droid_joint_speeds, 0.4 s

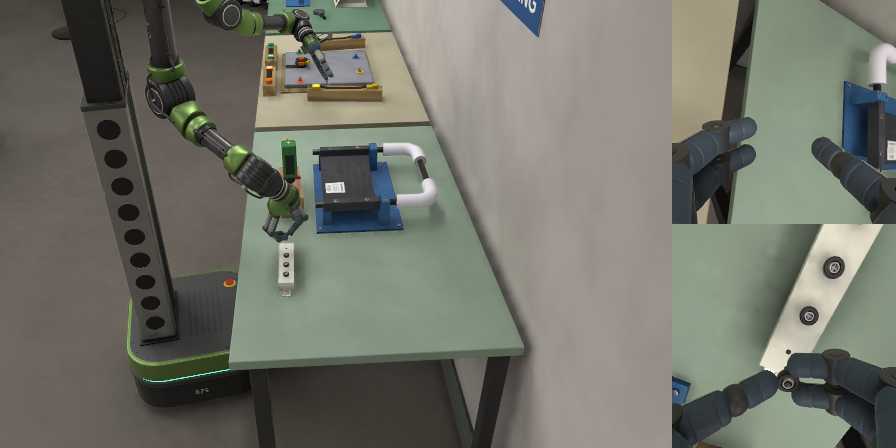R joints 56 -10 87 42 -72 92, 320 -445 67, 2 1 -100, -94 -34 -2, 7, tips 0 -12 129, 12 11 130, -12 12 130. L joints 31 26 52 68 -104 48, 609 325 209, 38 -49 -79, -15 -87 47, 41, tips 0 30 145, 12 -29 146, -12 -29 146. Torso joints 833. Base. Camera 151 -1790 1049, 18 80 -57, 97 -23 -1

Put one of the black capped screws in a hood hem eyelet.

[-0.41, 0.01, 0.29, -0.06, -0.13, 0.34, 0.97, 0.000, 0.000, 0.000, 0.000, 0.000, 0.000, 0.000, 0.000, 0.000, 0.00, 0.00, 0.00, 0.00, 0.00, 0.00, 0.67, 0.000, 0.000, 0.000, 0.000, 0.000, 0.000, 0.000, 0.000, 0.000, 0.000, 0.000, 0.000, 0.000]
